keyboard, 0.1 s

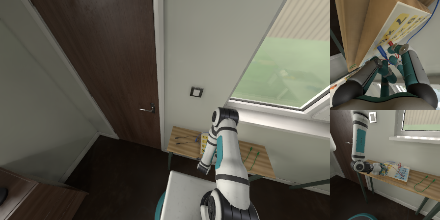R 414 945 366, 60 52 61, 42 -85 32, 28, tips 0 28 100, 23 -8 147, 11 15 147, -11 15 147, -23 -8 147. Base. Camera 1016, 0 74 67, 100 0 0

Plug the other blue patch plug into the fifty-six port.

> a2 r3 s2 x1
